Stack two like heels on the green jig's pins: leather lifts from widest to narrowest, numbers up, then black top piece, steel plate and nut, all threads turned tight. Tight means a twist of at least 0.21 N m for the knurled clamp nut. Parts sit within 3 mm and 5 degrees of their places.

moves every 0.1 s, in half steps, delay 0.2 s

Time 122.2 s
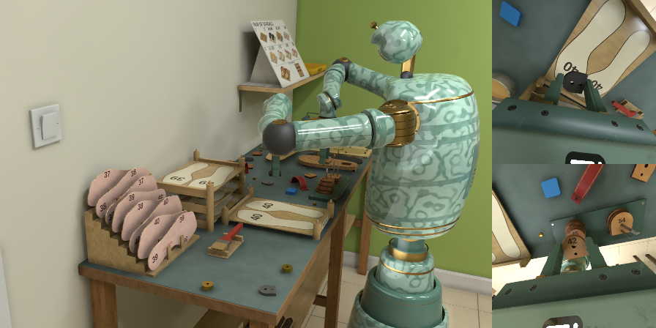C517 R574629676497600499537502593041e598555742 L529628633500600500502500400038e527579561

R509514495
R504514499
R501516502
R500516500
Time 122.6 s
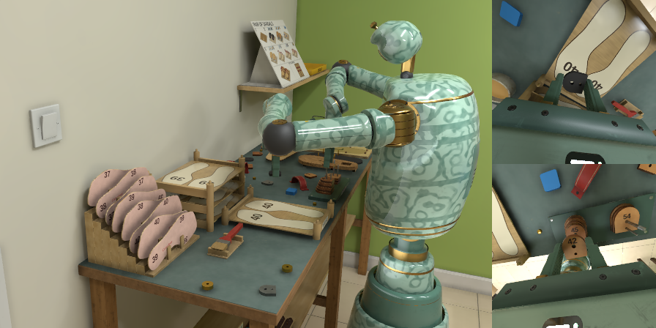C517 R578633674493600497536505593041e598557743 L529628633500600500502500400038e527579561

R500514500
R500512500
R502508499
hold
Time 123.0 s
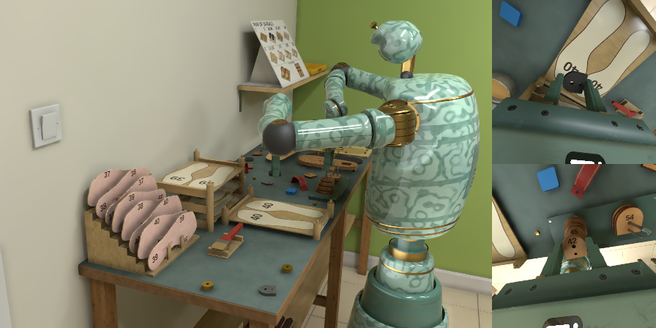C517 R578636674493600497536505593041e597560743 L529628633500600500502500400038e527579561

hold
hold
R504504502
R505510503502502499500
R504522502503502495500
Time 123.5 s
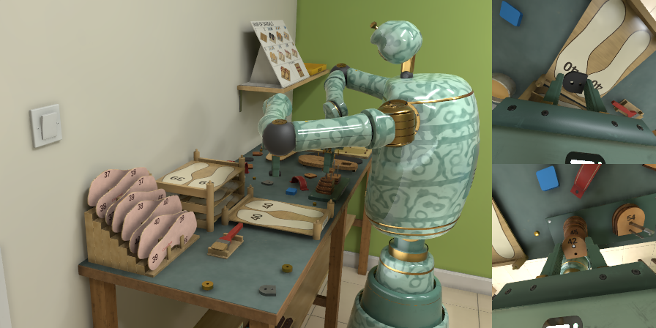C517 R578637674493600497536505593041e597561743 L529628633500600500502500400038e527579561

R503532500504500492500
R502532499504500489500
R502526499502500490513
R500514500
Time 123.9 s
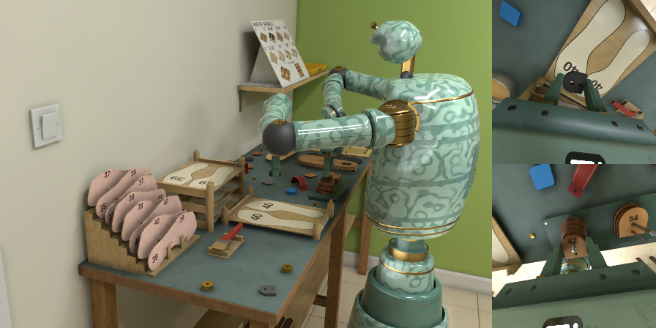C517 R578642674496600499537502593041e595563742 L529628633500600500502500400038e527579561

R500504500502500499500
hold
hold
R500496500
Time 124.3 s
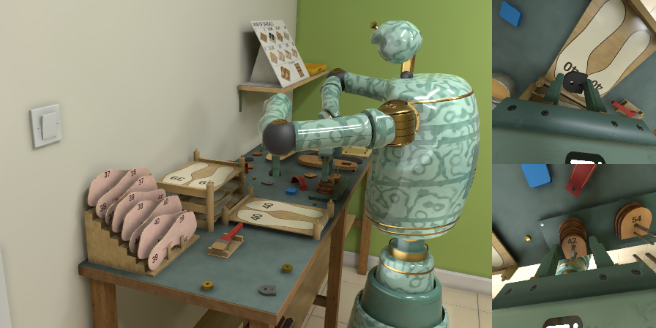C517 R578644674500600500537500593054e594565741 L529628633500600500502500400038e527579561

R500492500
R500476500
R500458500500498500500
R493442504500494500500
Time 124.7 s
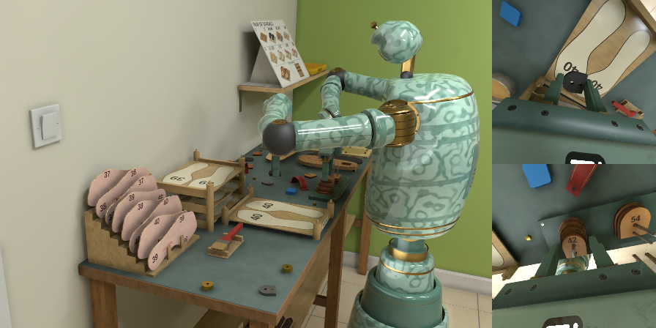C517 R578643674500600500537500593054e594565740 L529628633500600500502500400038e527579561

R478440511500486500500
R452460524500468500500
R429484536500452500500e510522515
R408510549500438500500
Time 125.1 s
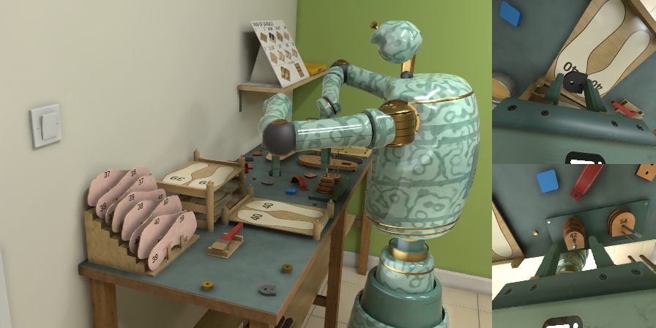C517 R575632676500600500530500595054e596557741 L529628633500600500502500400038e527579561

R394524558500428500497
R388532560498422501500
R388534560500422503500 L503498500500498500500
R390534559500424503500 L512498508500492500500
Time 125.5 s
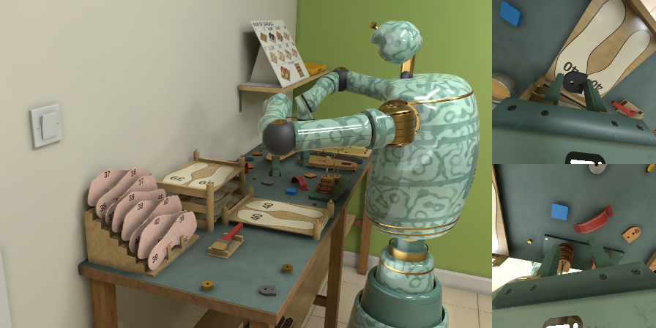C517 R555634686501600500484500599051e597564744 L529628633500600500502500400038e527579561

R396532556500428503500 L525498521500486500500
R412526548501438504500 L543498539500472500500
R434520537501454504500 L563498557500460500500
R464512520503474503500 L579498569500450500500e496480585
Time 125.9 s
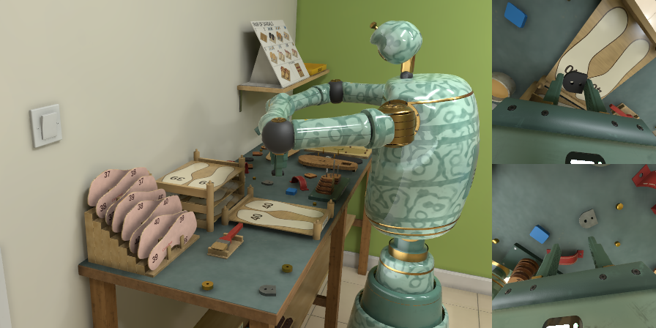C517 R533641698502600499437502577051e592576740 L532628636500600500509500400038e527578563

L587498576500444500500
R499500498 L590498579502442499500
L590496579502442499500
L590496579502442499500
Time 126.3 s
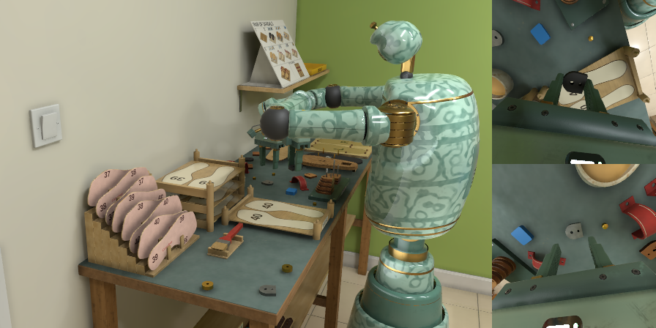C517 R527643702501600500425500566051e589580736 L548628650500600500545500411038e526573579

L590498579502442499500
L588498577502442499500
L585498573502446499500e548480598
L570498561500454500500
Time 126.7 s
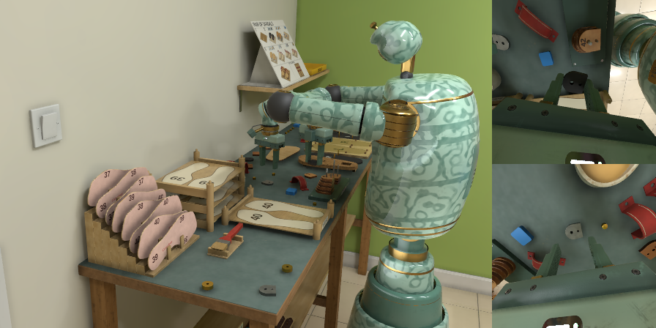C517 R526643702500600501425500566051e589580736 L567628667500600500577500436038e531566601

L553498547502464499500
L529496525502480499500
L512498508
hold
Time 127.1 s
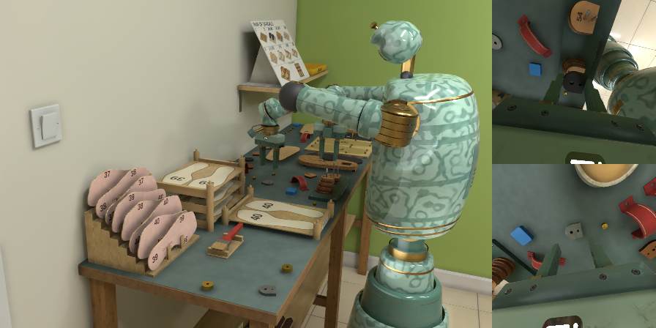C517 R527643702500600501425500566051e589580736 L580628678500600500593500462038e540561618

hold
L498502494503500500500
L497508487504500502500
L496512480505502503500
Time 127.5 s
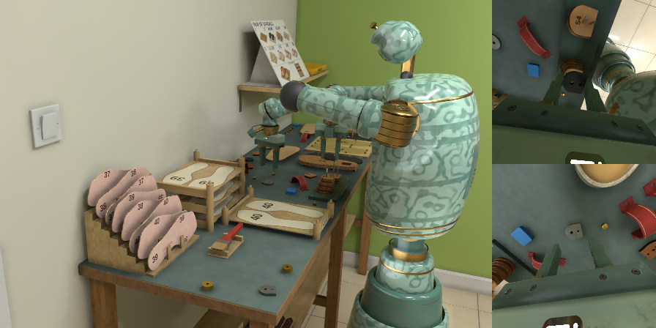C517 R526643702500600501425500566051e589580736 L580628679500600500593500463038e541561619

L495516478508502504500
L495518481508500504500
L497518484
L499516490501500502500
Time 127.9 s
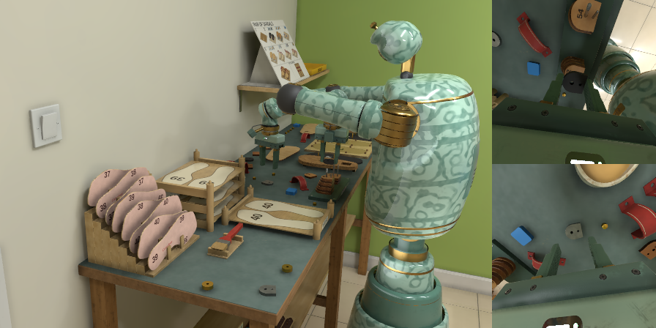C517 R527643702500600501425500566051e590580736 L579631675498600505593504462038e538563616

L500514497
L500514500
L500514500
L500514500
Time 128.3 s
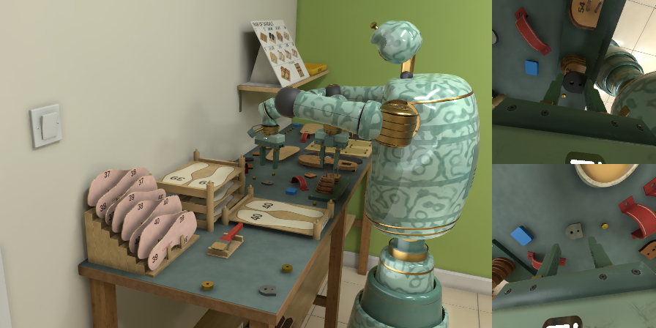C517 R527643702500600501425500566051e590580736 L579634673497600506593505462038e537565614

L502514499
hold
hold
L500500500
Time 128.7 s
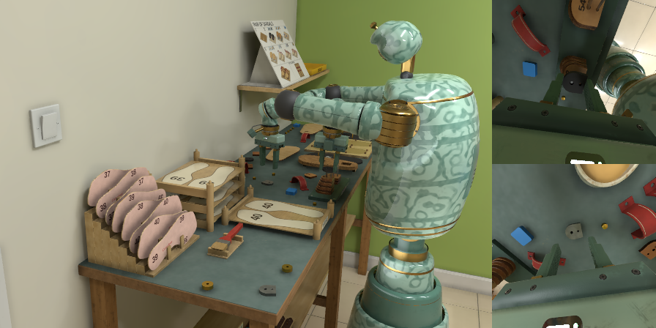C517 R527643702500600501425500566051e589580736 L579637673497600506593505462038e537567614

hold
R500500500
R500508500 L503504497
R500518500 L503508495500502500500
R502534499 L502516496497502500500
R500546497 L503524497492500496500
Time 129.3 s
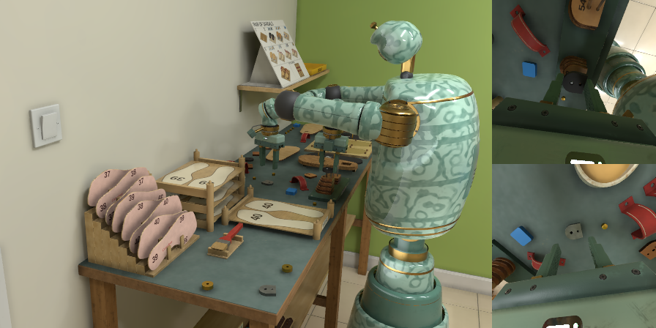C517 R526643702500600501425500566051e589580736 L579638673497600506593505462038e537567614

R500552497498498501500 L502526499491500495500
R500548497 L501524502491500495516
R502538499
R502528499500500500500
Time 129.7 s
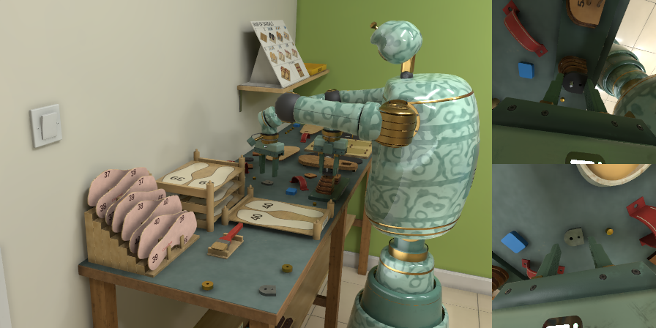C517 R526652701500600500425500566051e589586735 L579641673499600503592502462039e537570615

R500520500
R502514499500500500460
R500508500500500500460 L500498500
R502502499500500500460 L500492500
